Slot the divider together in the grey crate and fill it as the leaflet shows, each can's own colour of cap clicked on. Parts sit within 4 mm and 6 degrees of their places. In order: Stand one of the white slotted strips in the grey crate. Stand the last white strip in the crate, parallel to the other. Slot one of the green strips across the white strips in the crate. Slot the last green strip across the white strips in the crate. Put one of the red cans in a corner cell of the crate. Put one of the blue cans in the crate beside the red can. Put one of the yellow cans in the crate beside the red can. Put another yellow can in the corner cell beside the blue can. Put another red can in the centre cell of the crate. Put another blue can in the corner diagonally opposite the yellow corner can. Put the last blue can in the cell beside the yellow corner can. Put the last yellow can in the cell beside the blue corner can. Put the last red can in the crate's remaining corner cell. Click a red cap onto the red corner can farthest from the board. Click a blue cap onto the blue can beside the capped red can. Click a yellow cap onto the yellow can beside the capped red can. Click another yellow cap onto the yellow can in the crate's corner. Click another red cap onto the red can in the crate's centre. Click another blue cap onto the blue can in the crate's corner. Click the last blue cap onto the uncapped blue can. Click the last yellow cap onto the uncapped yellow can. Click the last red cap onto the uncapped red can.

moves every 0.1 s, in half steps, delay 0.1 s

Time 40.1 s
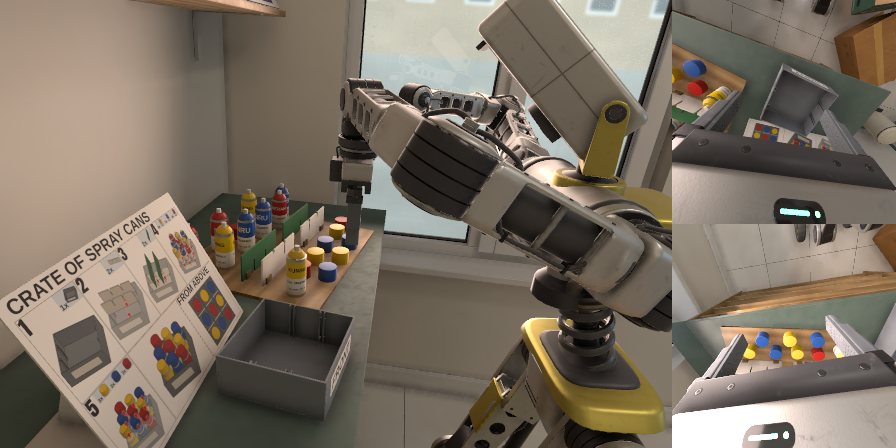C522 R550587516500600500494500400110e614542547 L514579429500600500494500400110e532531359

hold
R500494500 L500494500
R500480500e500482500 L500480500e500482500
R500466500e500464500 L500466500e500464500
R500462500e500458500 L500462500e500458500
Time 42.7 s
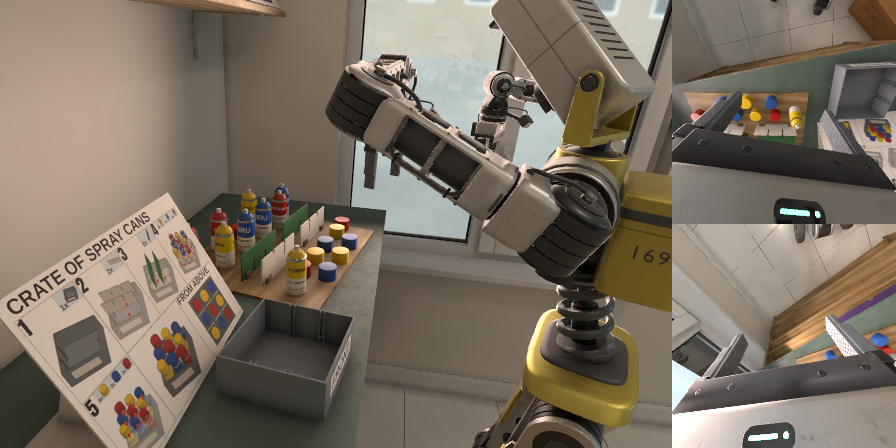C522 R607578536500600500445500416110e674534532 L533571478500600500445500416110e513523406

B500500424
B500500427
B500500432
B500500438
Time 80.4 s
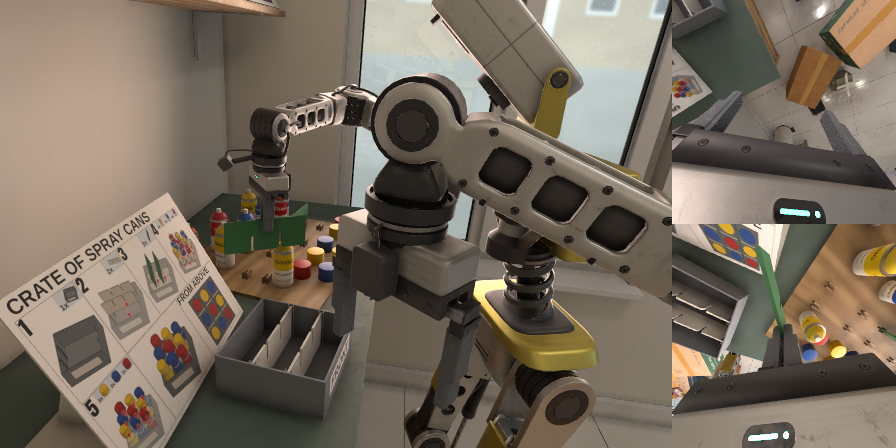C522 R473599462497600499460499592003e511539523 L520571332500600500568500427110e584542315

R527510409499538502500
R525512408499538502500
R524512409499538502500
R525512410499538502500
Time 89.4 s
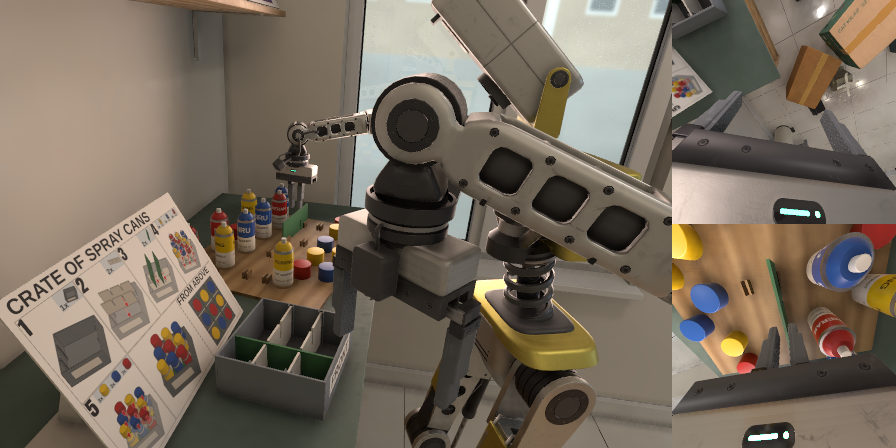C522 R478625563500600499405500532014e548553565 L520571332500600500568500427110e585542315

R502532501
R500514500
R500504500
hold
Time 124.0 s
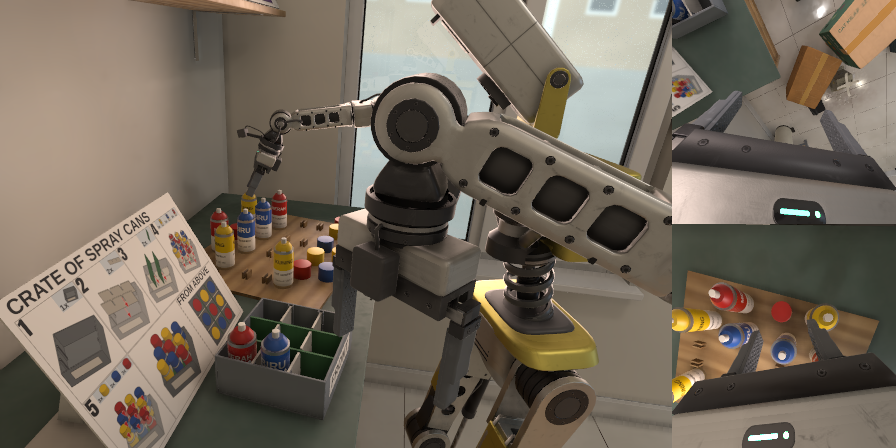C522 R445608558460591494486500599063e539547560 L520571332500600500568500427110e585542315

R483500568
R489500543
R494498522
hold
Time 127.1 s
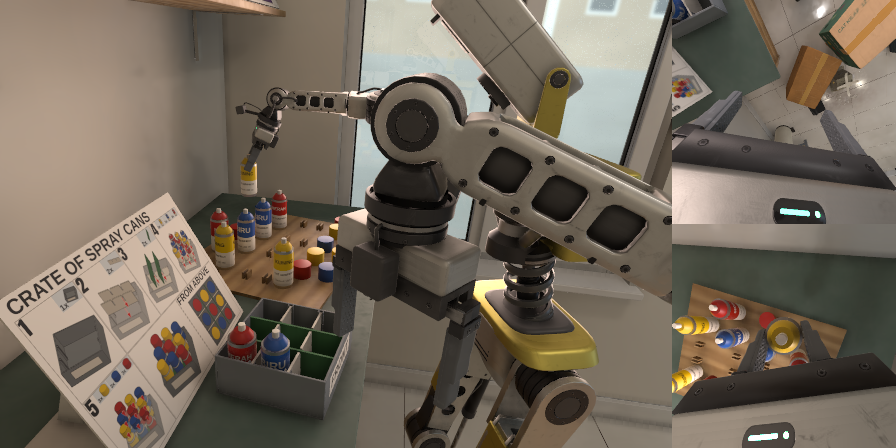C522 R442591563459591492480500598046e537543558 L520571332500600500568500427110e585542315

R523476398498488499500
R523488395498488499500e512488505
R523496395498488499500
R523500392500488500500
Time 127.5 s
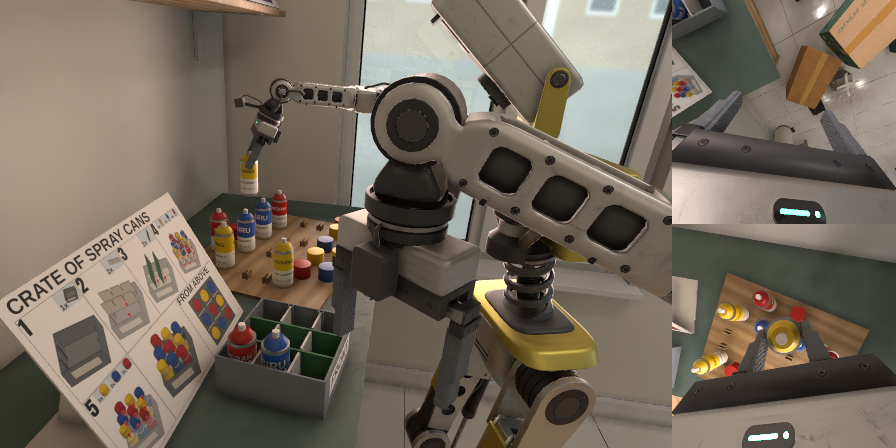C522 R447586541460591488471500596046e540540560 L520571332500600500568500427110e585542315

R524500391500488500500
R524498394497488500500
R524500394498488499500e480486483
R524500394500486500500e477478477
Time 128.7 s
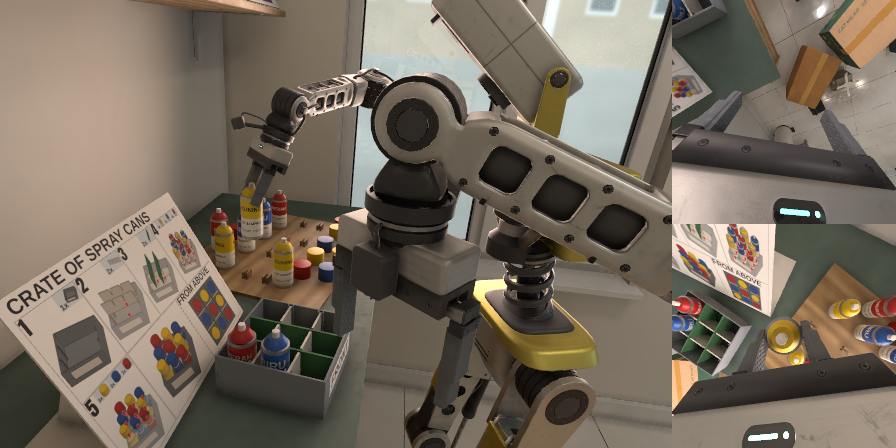C522 R461586473465591478447500585046e524530542 L520570332500600500568500427110e585542315

R523498395499488502500e466484433
R523498395499488502500e468486430
R524500394500488500500e471488424
R524502394500490500500e473492418
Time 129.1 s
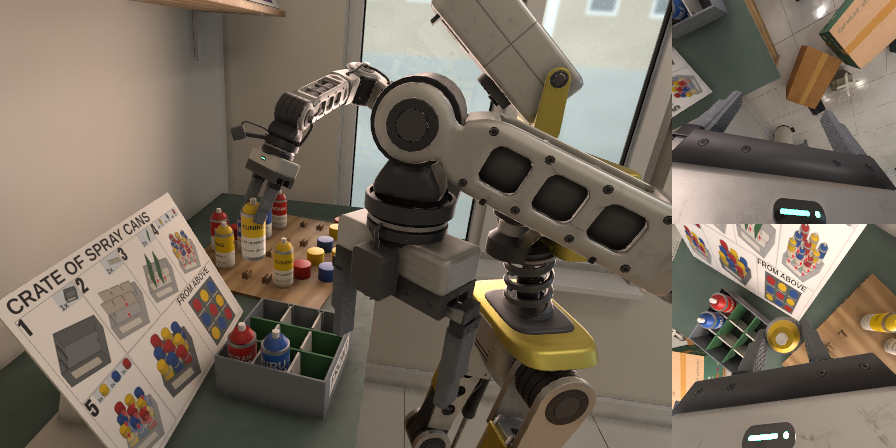C522 R467586449466591475440500580046e516527527 L520571332500600500568500427110e585542315

R524502396500490500500e478496419
R522506405e483498422
R519512418497496500500e488502431
R512514444
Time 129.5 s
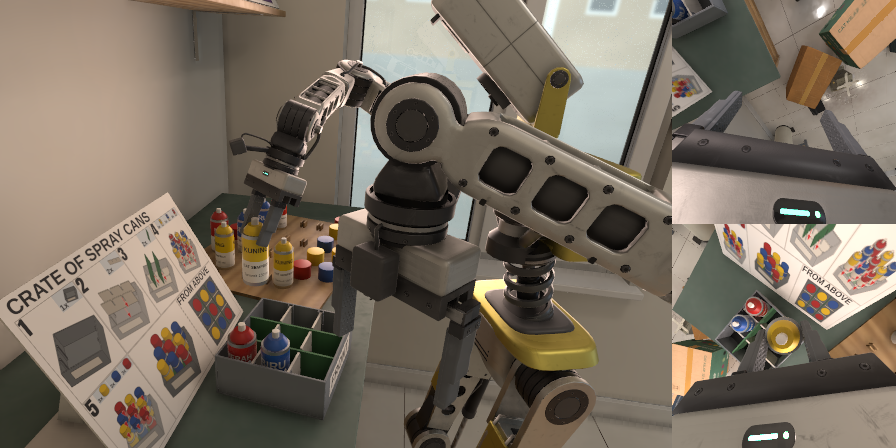C522 R471587426469591473435500576046e511526509 L520571332500600500568500427110e585542315

R507512471
R504508490
hold
hold
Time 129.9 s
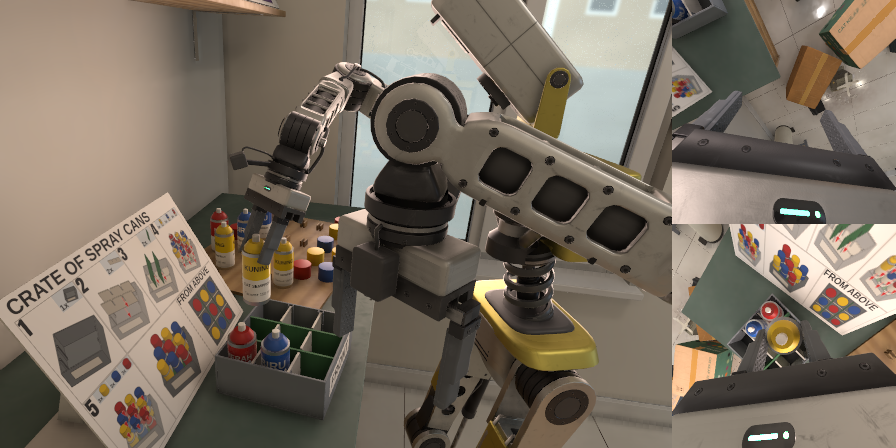C522 R473590418469591472434501575046e510527502 L520571332500600500568500427110e585542315

R500498500
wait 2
R500514500
R500534500
R500560500503500500500
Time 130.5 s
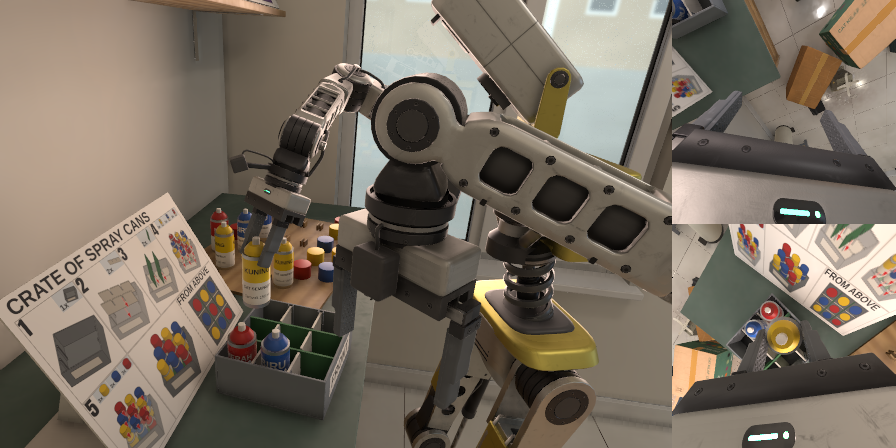C522 R473592418469591472434501575046e510527502 L520571332500600500568500427110e585542315

R500580500
R500592500
R502590501
R502574501
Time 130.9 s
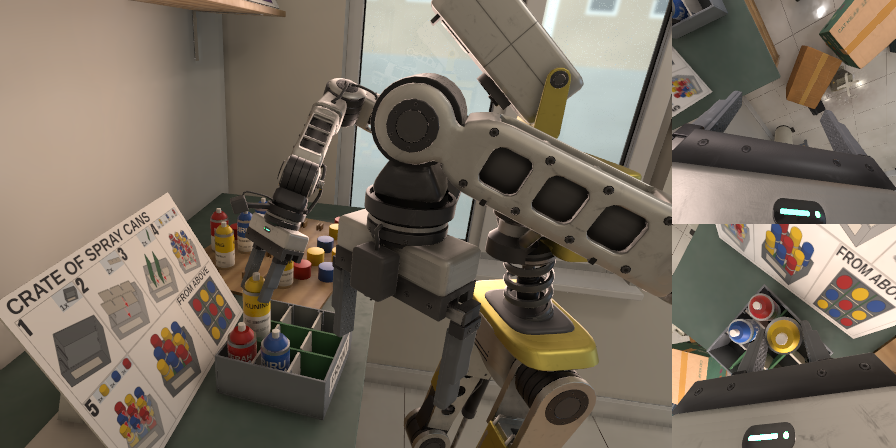C522 R473610418469591473434500575046e507535499 L520571332500600500568500427110e585542315

R502556501e495522488
R500538500
R500524500
R502514501
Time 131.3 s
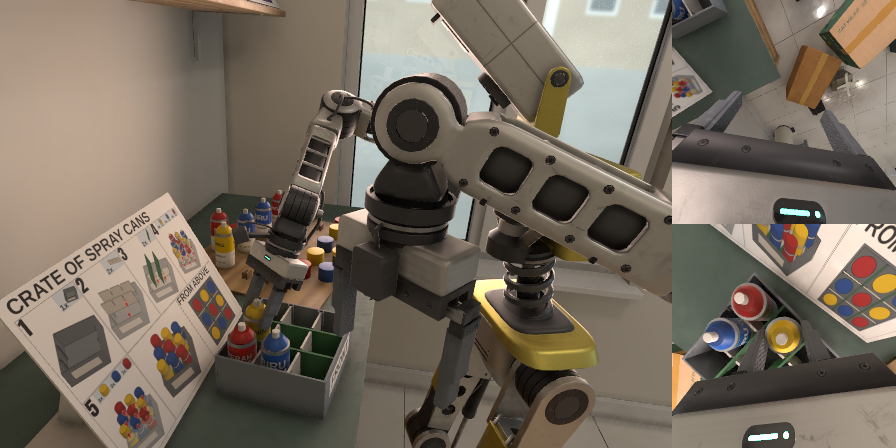C522 R473622418469591473434500575046e506541497 L520571332500600500568500427110e585542315

hold
R500500500
hold
R500500500
hold
R500500500500500500510
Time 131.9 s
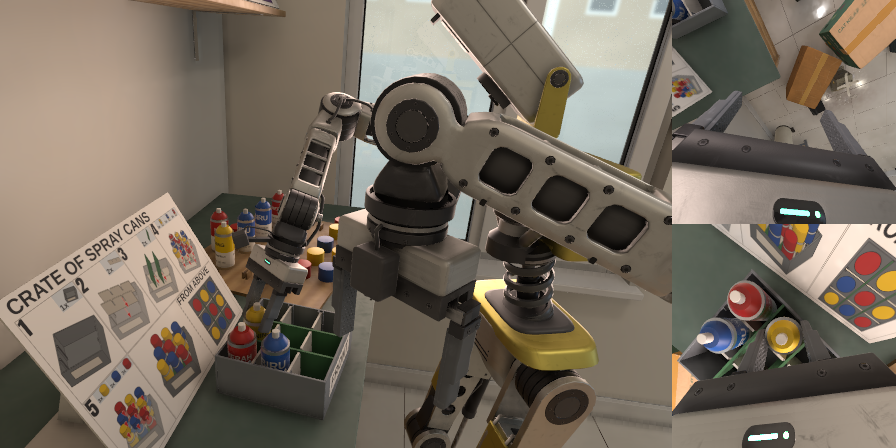C522 R473623418469591473434500575046e506542496 L520571332500600500568500427110e585542315

hold
hold
hold
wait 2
R500484500
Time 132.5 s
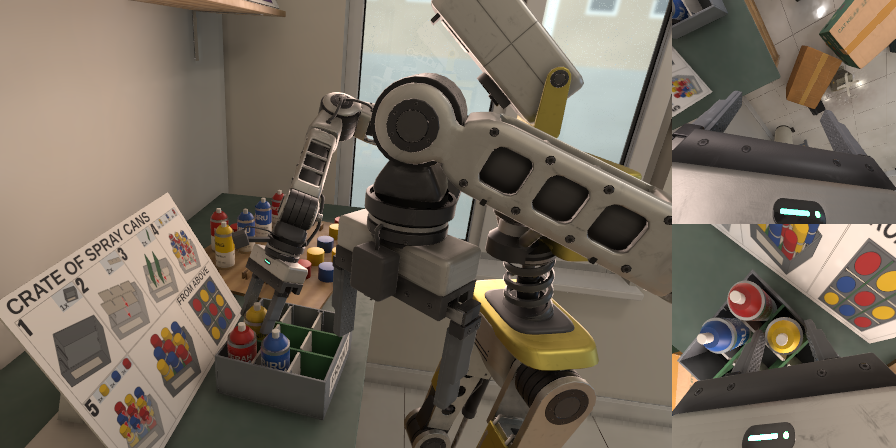C522 R473623418469591473434500575056e506542496 L520571332500600500568500427110e585542315

R500464503500500500507
R494442513
R488430529501502498500
R477444557504504495500
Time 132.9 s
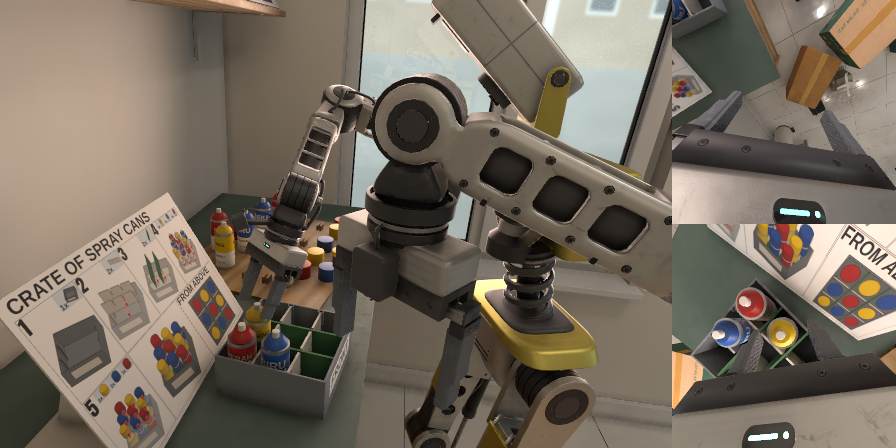C522 R472612421469591473434499575063e507536501 L520571332500600500568500427110e585542315

R466470582505504494500
R461490593504506493500
R461496596505506491500
R461498596507506492500e513500552
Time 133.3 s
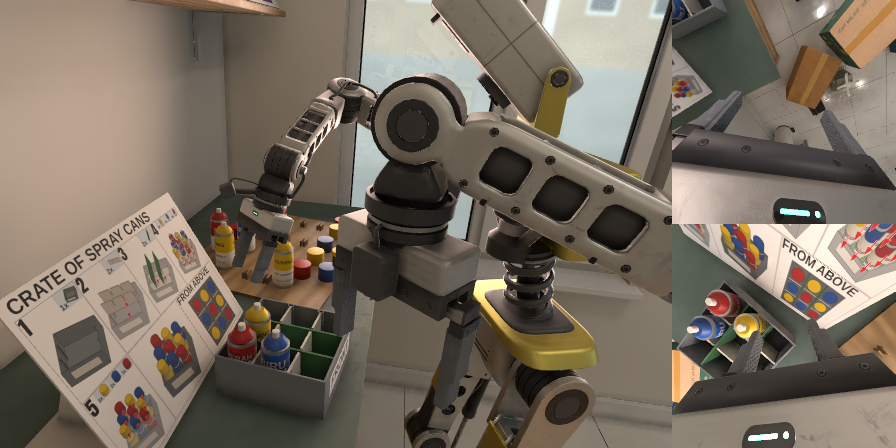C522 R465608438472593477437500578063e508535512 L520571332500600500568500427110e585542315

R461498593507508492500
R462496595507508492500
R461498596507508492500
R461498596507506492500
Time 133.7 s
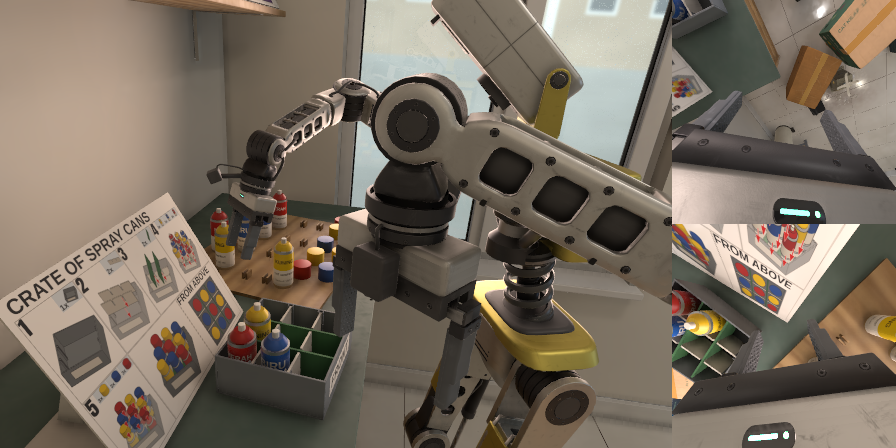C522 R456607462477596483442500581063e512537526 L520571332500600500568500427110e585542315

R461496596507506492500
R462496595505508491500
R461498593505508491500
R460500595507506492500
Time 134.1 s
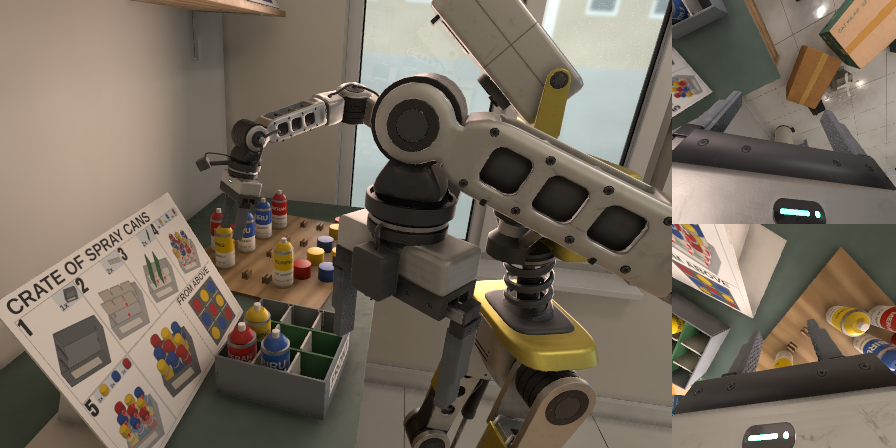C522 R447606483483598488446501584063e514540531 L520571332500600500568500427110e585542315

R462502595507506492500
R465504586505506494500e497508497
R471508573504504495500
R479512548
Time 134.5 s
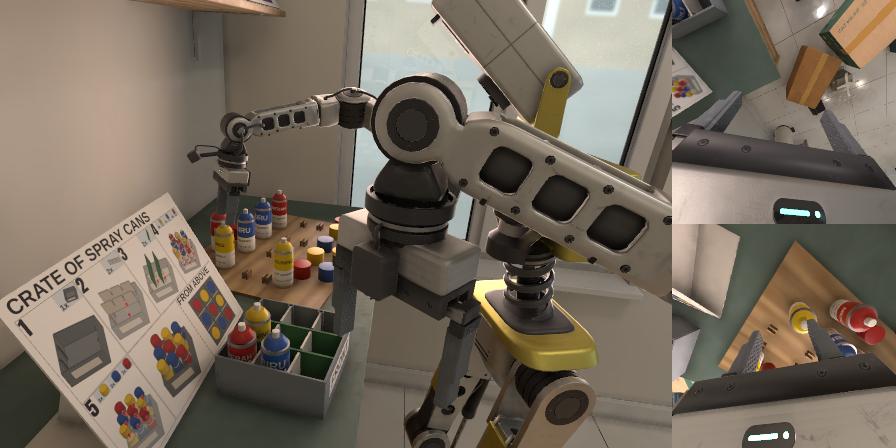C522 R440607502487599492449500586063e514542531 L520571332500600500568500427110e585542315

R488514526
R495510512
hold
hold
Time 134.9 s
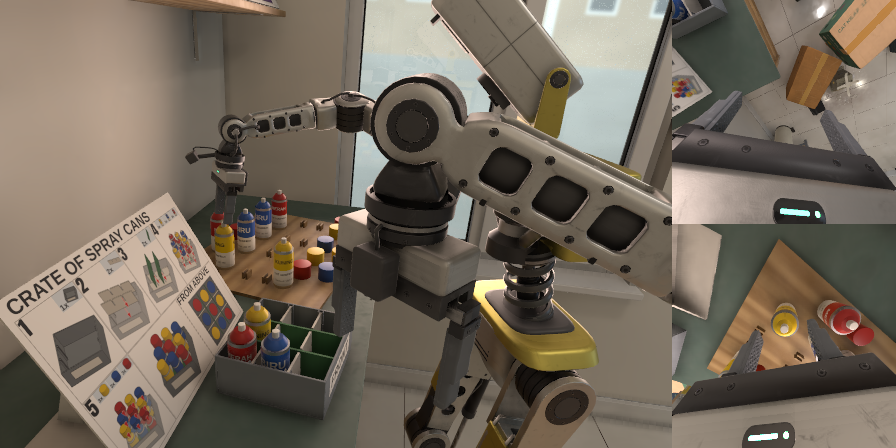C522 R438609506488599492449500586063e513544531 L520571332500600500568500427110e585542315

hold
hold
R500512500
R500528500
R500548500500502500500
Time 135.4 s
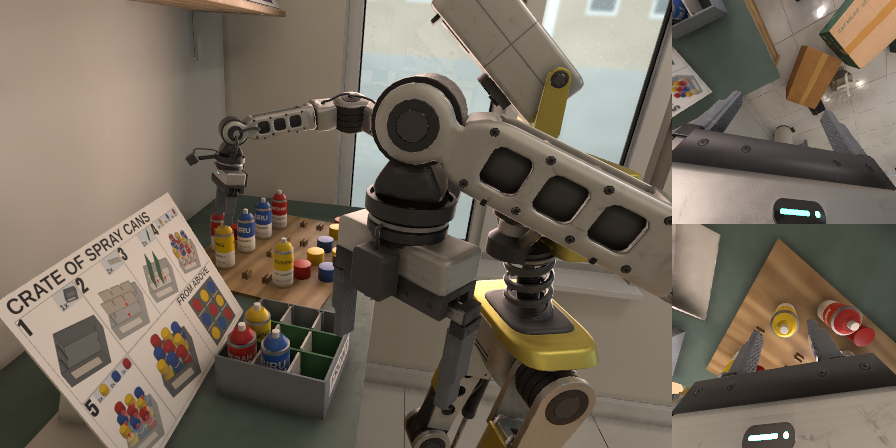C522 R438612506487599493450500586063e513545531 L520571332500600500568500427110e585542315

R498558499
R500548500
R500528500
R500512500
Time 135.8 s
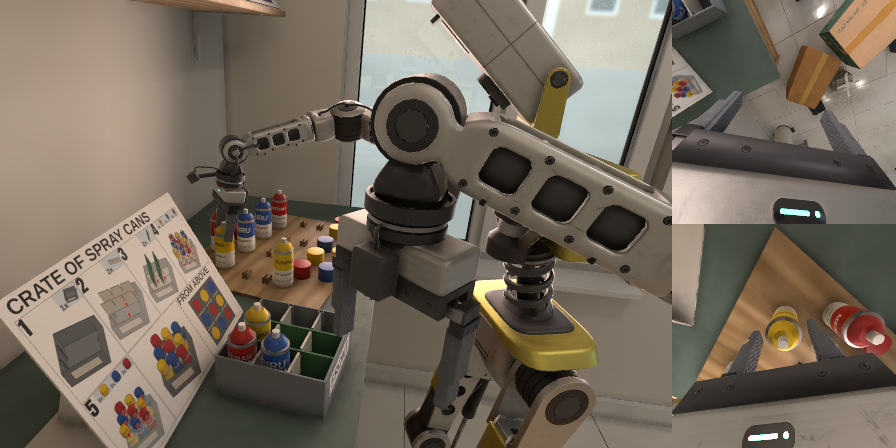C522 R438622506487599493450500587063e512550530 L520571332500600500568500427110e585542315

hold
hold
R500500500500500500471
hold
hold
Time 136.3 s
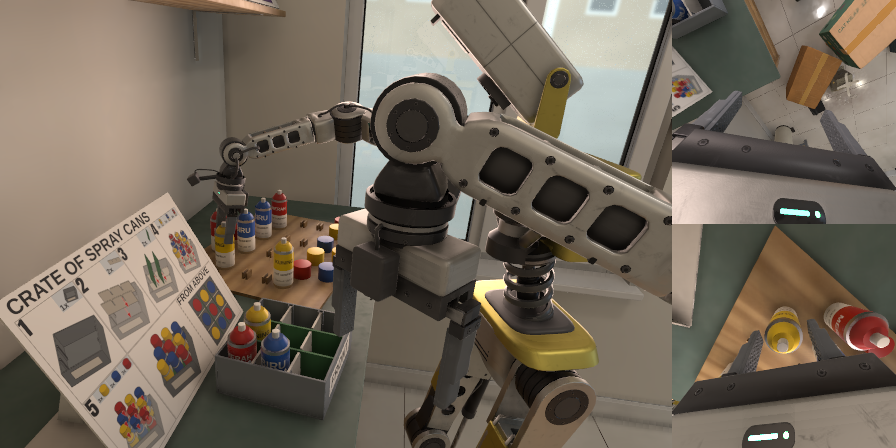C522 R438622506487599493450500587046e512550530 L520571332500600500568500427110e585542315

hold
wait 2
R500482500
R504462495
R515442473
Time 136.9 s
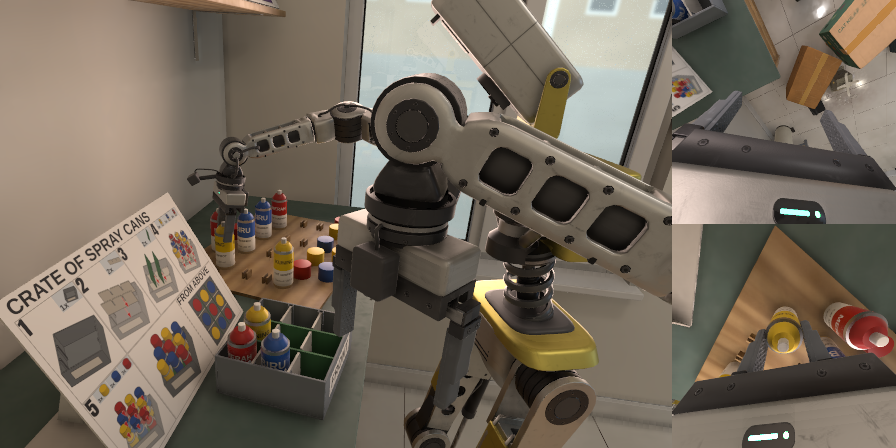C522 R438621506487599493450500587046e512550531 L519571332500600500568500427110e585542315

R528436450
R540448426
R549468413e505460494
R553478409e501468487
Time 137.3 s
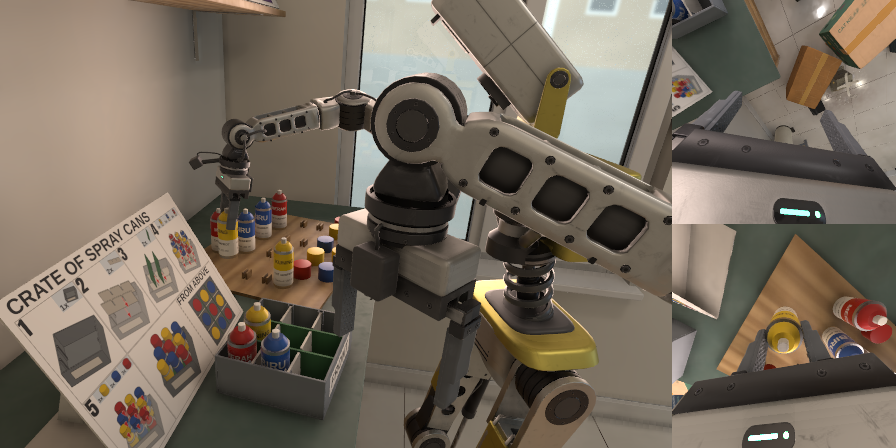C522 R445609493487599493450500587046e514540532 L520571332500600500569500427110e585542315

R552478407e497476482
R552478407e494476473
R552480407e494474468
R552480410e492476464
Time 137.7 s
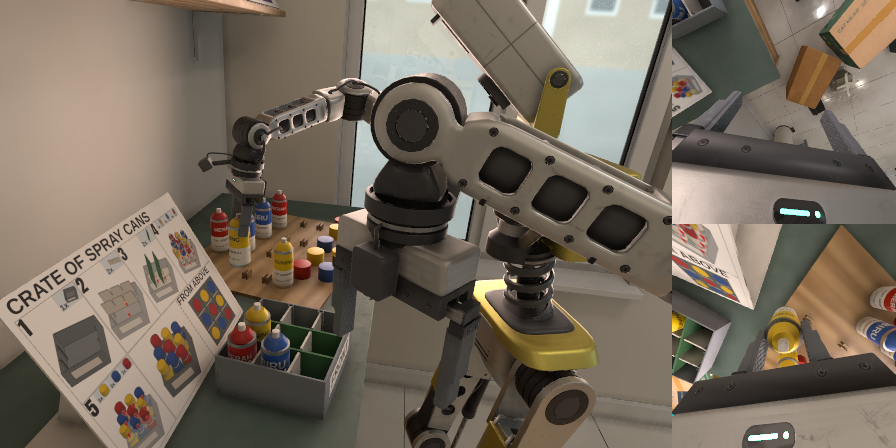C522 R455604475487599493450500587046e514536528 L520571332500600500568500427110e585542315

R552478410e492476458
R552478407
R552480407
R552480407
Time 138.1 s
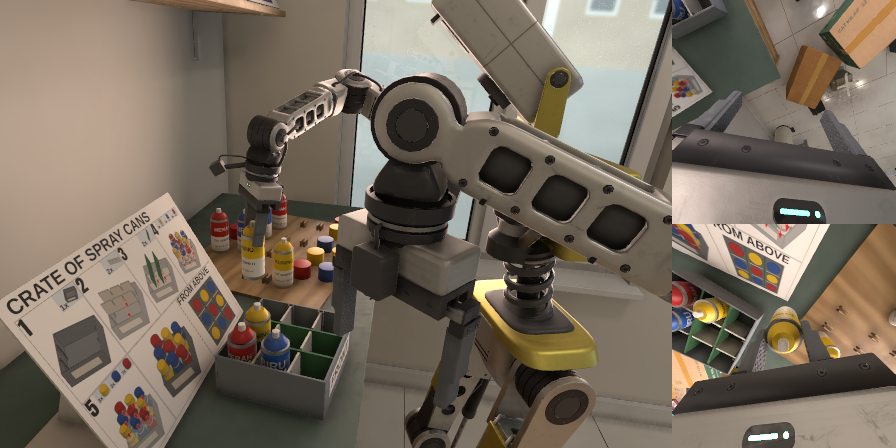C522 R468600452487599493450500587046e511529515 L520571332500600500568500427110e585542315

R553480409
R553478409
R552478410
R551480409e508480424
